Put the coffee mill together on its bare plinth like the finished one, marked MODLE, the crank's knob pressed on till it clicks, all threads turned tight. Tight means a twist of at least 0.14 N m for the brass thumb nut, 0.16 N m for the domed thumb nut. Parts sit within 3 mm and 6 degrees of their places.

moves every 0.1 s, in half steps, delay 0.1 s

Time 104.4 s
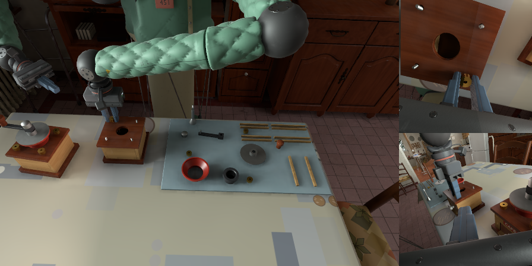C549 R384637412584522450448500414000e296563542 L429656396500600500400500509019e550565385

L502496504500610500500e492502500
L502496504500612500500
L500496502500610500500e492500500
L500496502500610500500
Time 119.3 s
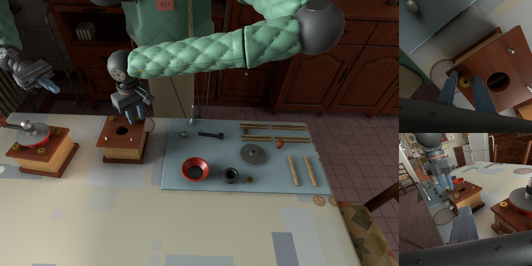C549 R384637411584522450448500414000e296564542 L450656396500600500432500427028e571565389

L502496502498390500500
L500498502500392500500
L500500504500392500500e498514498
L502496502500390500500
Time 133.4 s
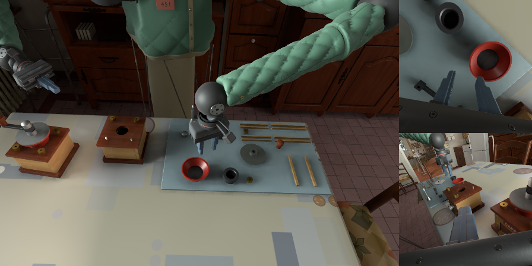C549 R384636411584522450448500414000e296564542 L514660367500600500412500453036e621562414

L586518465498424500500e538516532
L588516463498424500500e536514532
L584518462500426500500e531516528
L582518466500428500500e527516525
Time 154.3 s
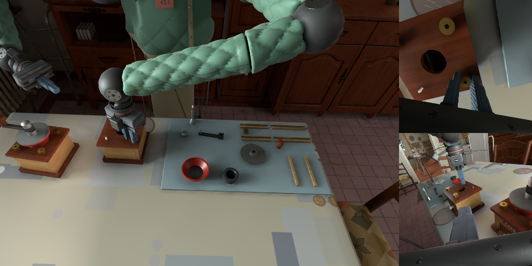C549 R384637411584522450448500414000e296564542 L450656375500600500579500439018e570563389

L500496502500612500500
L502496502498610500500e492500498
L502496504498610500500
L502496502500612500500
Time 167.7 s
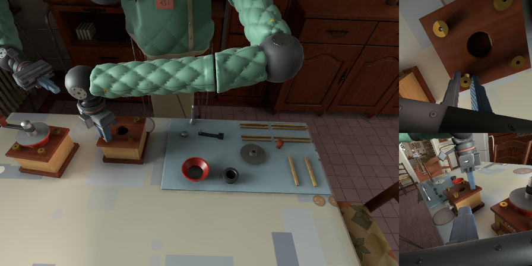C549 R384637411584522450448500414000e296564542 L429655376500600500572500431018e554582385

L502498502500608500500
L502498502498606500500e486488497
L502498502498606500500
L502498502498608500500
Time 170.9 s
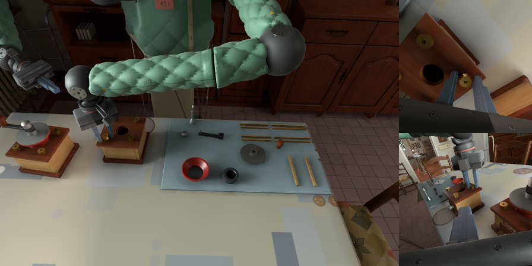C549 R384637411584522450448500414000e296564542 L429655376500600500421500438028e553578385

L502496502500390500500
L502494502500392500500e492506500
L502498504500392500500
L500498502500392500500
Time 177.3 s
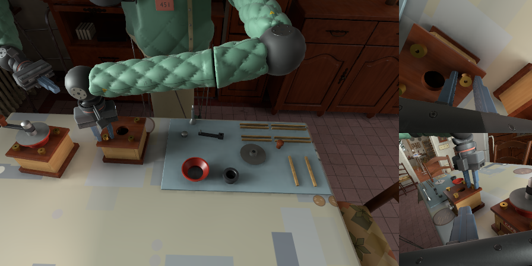C549 R384636411584522450448500414000e296564542 L429655376500600500410500457028e553578385

L502494502500390500500
L502498504500390500500e492510498
L502496502500390500500
L502496502500390500500
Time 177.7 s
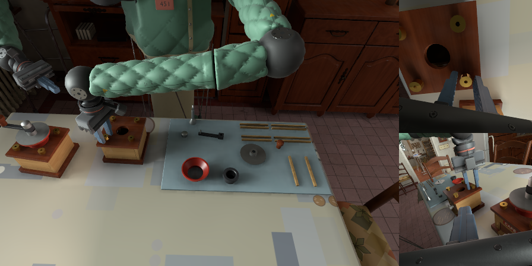C549 R384637411583522450448500414000e296564542 L429656376500600500471500404028e553579385

L502494502500392500500e490506499
L502500504500392500500
L500498502500392500500
L500500502500392500500e490514499
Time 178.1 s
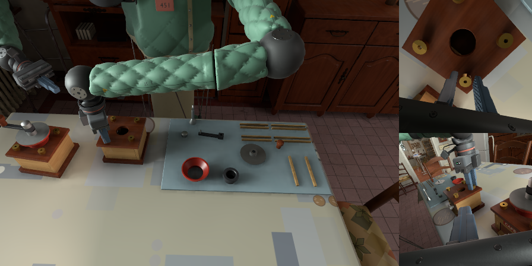C549 R384636411584522450448500414000e296564542 L429655376500600500551500414028e554580385

L502496502500392500500
L502496502500390500500
L502496502500390500500e492512500
L500496502500388500500
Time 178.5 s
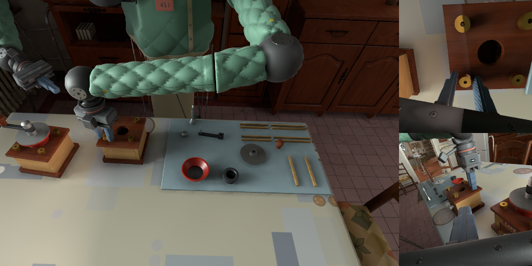C549 R384637411584522450448500414000e296564542 L429656376500600500598500478028e554583385

L500496502500390500500
L502498502500392500500e496520502
L502498502498390500500
L502498502498392500500e492512500
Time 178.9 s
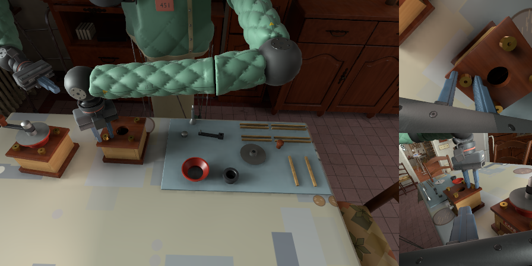C549 R384636411584522450448500414000e296564542 L429656376500600501581500558028e554586386

L502500504500398500500
L502496502500436502500
L500494502500478502500
L500496504500496500500
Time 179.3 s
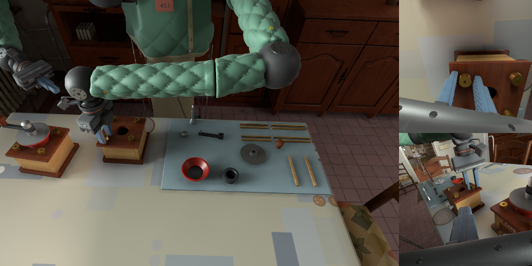C549 R384637411584522450448500414000e296564542 L429656376500600500527500596028e555588386

hold
L502498502
hold
L502498502500526500487
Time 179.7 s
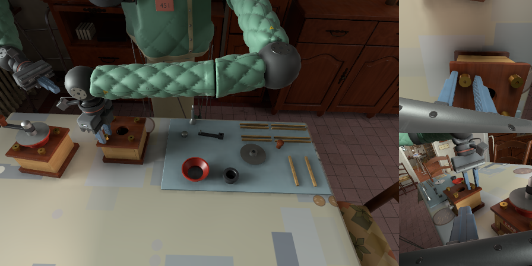C549 R384637411584522450448500414000e296564542 L429656376500600500525500597028e554588386

L502496502500570500500e488488497
L502496502498598500500
L500496502498606500500
L500496502500610500500e488486497
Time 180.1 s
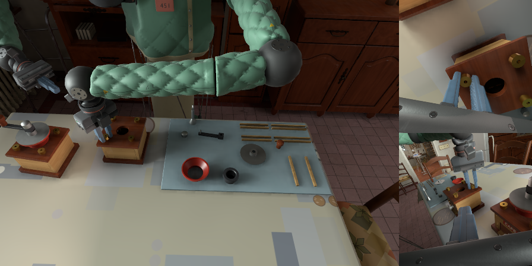C549 R384637411584522450448500414000e296564542 L429656376500600500572500570018e554586386

L502496502500610500496
L502496502500612500500
L502496502500610500500e492494500
L502496502500608500500
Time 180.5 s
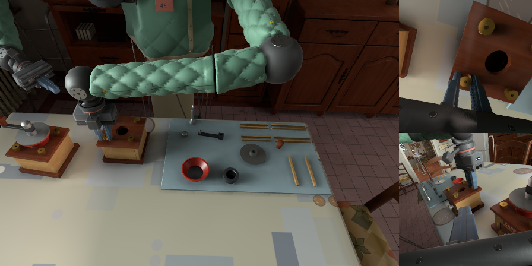C549 R384637411584522450448500414000e296564542 L429656376500600500600500494018e554584385

L502496502500610500500e486486497
L502496504500608500500
L502496504500608500500
L502496502500610500500e490496499
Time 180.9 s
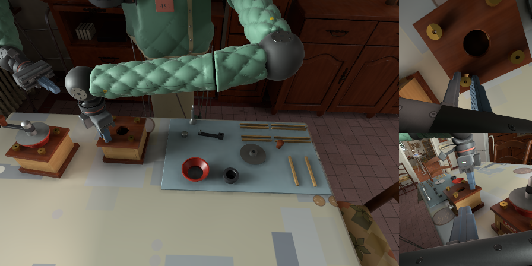C549 R384637411584522450448500414000e296565542 L429656376500600500564500423018e554581385

L502496502500610500500
L502496502500610500500e488490497
L502496502498610500500
L502496502498610500500
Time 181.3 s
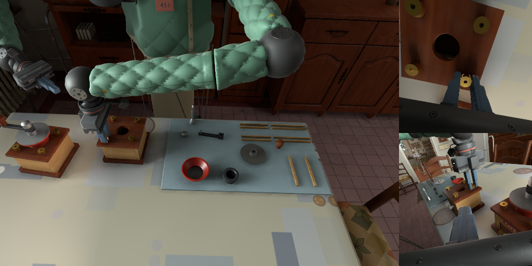C549 R384637411584522450448500414000e296564542 L429656376500600500486500401018e553579385

L502496502500610500500e490496499
L502496502500608500500
L502496502498610500500
L502496504500608500500e490496497
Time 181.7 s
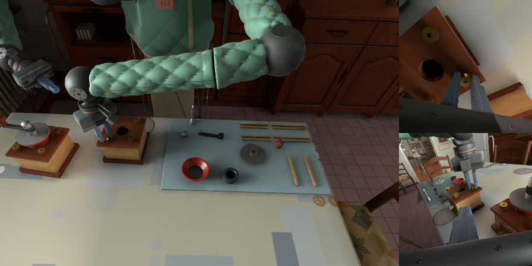C549 R384637411584522450448500414000e296563542 L429656376500600500417500444018e553578385

L500496502500608500500
L500496502500608500500e490494499
L502496502500610500500
L502496502500610500500
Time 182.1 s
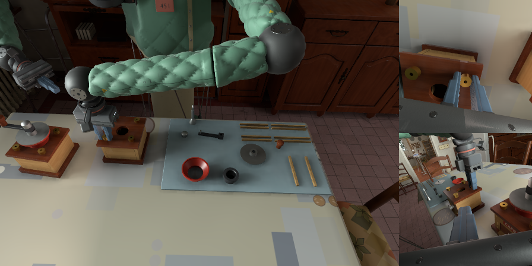C549 R384636411584522450448500414000e296564543 L429656376500600500403500523018e553576385

L502496504500608500500e492498498
L502496504500608500500
L502496504500610500500
L502496502500584502500e492504500
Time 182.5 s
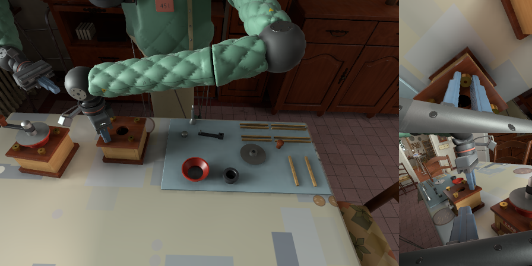C549 R384637411584522450448500414000e296564542 L429656376500600500450500587018e552575385

L502496502500542502500
L502496502500512500500
hold
hold
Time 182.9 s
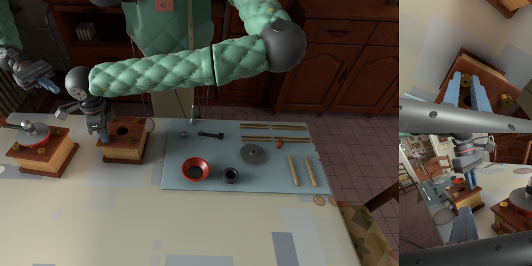C549 R384637411584522450448500414000e296564542 L429656376500600500478500597018e553575385

R506498500 L502496502500454500510
R512502497 L502496502500406500500e492506500
R516504493 L502496502500390500500
R521506491 L500496502500392500500
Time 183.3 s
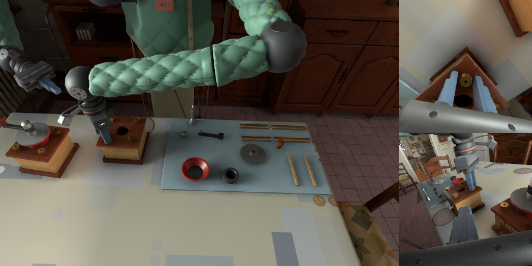C549 R385637411584522450448500414000e295565541 L429656376500600500438500578028e553575385

R525508489 L500498502500390500500e492506498
R527508487 L502498502500392500500
R531510486500502500500 L502496504500392500500
R535512484 L502496502500390500500
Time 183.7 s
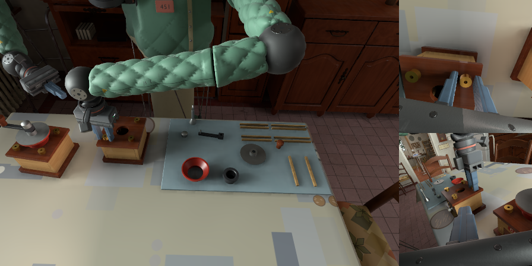C549 R390640407584522450448500414000e293569536 L429656376500600500400500508028e553576385

R539516482 L502498502500388500500
R539516480 L500498502500390500500e490504499
R537514480 L500496502500392500500
R539514480500502502500 L502496502500390500500
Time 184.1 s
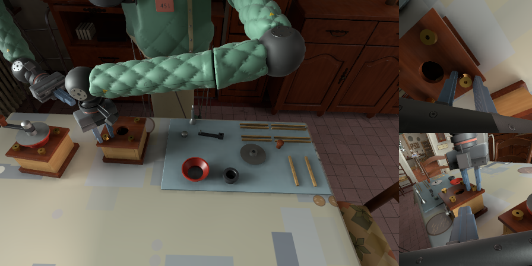C549 R398643403583522449448500415000e290575526 L429656376500600500427500432028e553578385

R539516480 L502498504500390500500e492512500
R539512480 L502496502500390500500
R539512480 L502496502500390500500
R539512480 L502498502500390500500e492512500
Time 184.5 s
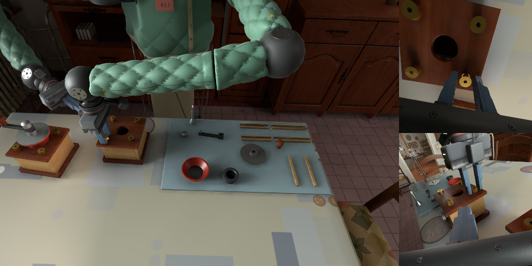C549 R407647398583522448447500415000e287582516 L429656376500600500502500400028e553579385

R539510480500502500500 L500498504500392500500
R537510480 L500496504500392500500e492510500
R537508482 L502496504500388500500
R535506484 L502496502500394500500e492510500
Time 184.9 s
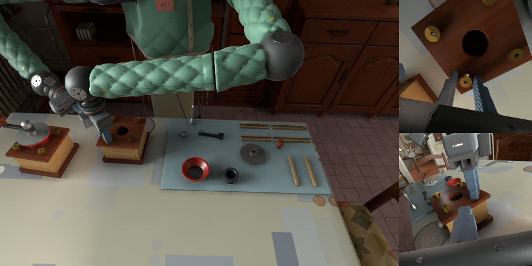C549 R415650393582522448446500416000e287591506 L429656376500600500575500434028e553581385

R529504486 L502498502500402500500
R523502487e500516458 L502496502500412500500
R521502491e496500454 L502496502500420500500
R516500495e497486452 L500498502500428500500
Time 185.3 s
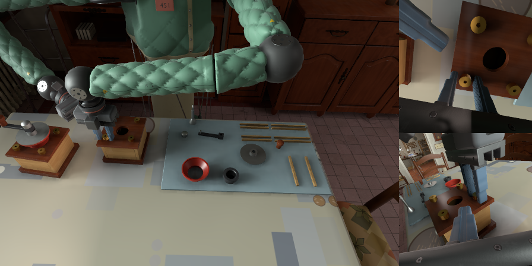C549 R421652389582522448446500416000e287597497 L429656376500600500600500499028e554583385

R512500495e497480452 L500498502500432500500
R512500495e497478450 L500496502500426500500
R512502495e497476448 L502498502500414500500
R514500495e499480450 L502498504498398500500
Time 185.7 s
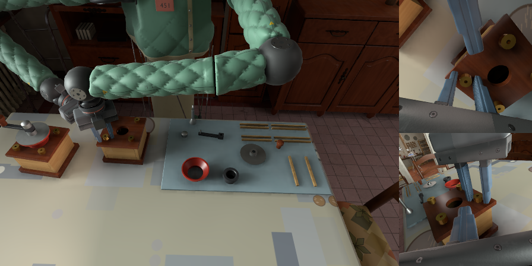C549 R424653388582522448446500416000e286594489 L429656376500600500585500553028e554584386

R512500495e498482456 L502496504498394500500
Re500484466 L502496502500402500500
R504498500 L502496502500442500500
L500496502500480502500
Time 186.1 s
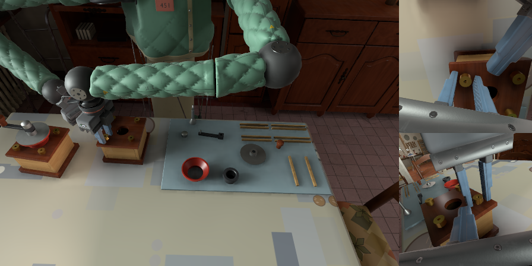C549 R425653386582522448446500416000e286592483 L429656376500600500528500596028e554587386

hold
hold
R506508502e500478460
R508518502500502500500e501468440
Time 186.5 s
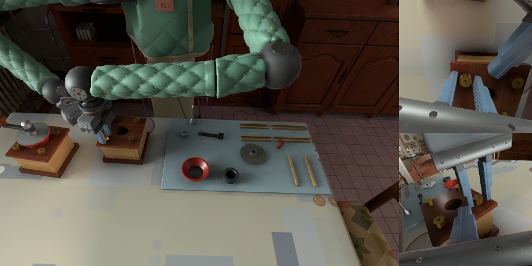C549 R425653386582522448446500416000e286592482 L429656376500600500525500597028e554588386

R506520502e505472440 L502498502
R502522502e505478450
R498524502e502488468
hold
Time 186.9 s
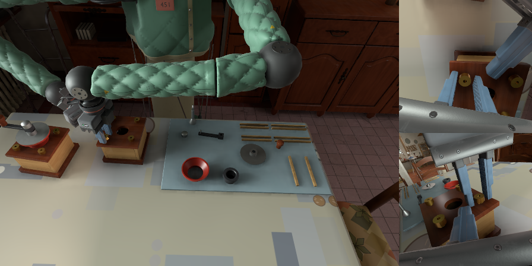C549 R426654386582519446446499416000e286586474 L429656376499600500525500597028e554588386

hold
hold
hold
R498522502
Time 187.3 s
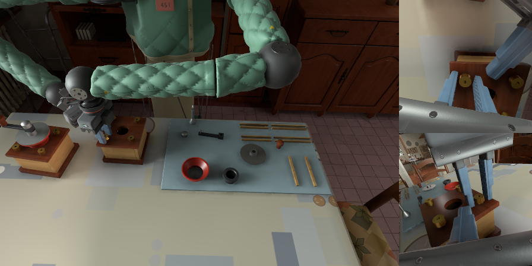C549 R426654386583518446446500416000e286586473 L429656376500600500525500597028e554588386

R498520502
hold
hold
R496518504 L502496502498546500481
R496516504 L502496502498592500500e488484497
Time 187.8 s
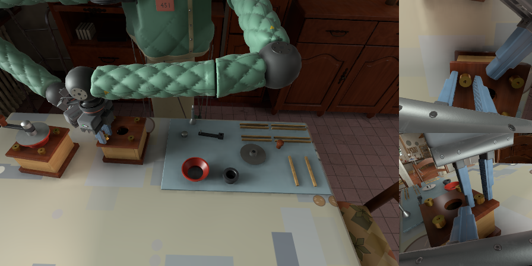C549 R427654386582518446446500416000e286586473 L429656376499600500525500597028e554588386

L500496502500608500500
R498516502 L502496502500610500500
L502496502500612500500e492488498
L502496502500612500500
